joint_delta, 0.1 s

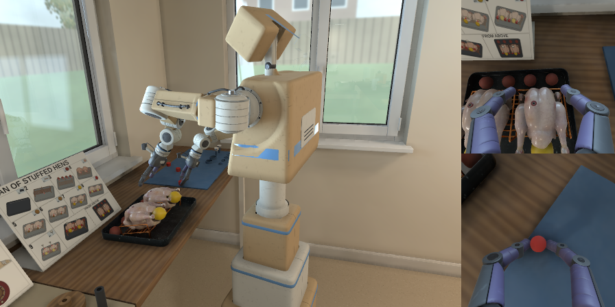R joints 46 12 -29 42 -49 -34 113, 559 -178 24, 36 34 -87, 69 -73 0, 23, tips 0 -20 146, 0 20 146. L joints 94 -4 -120 75 -64 -22 -86, 527 101 153, 54 12 -83, 22 -98 0, 76, tips 0 47 146, 0 -46 146. Torso joints 587. Base. Camera -345 1006 659, 44 -84 -32, -89 -45 -3

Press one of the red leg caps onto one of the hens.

R500500500500500500500481t500508497i500488496 L500500500500500500500501t500500500i500499501
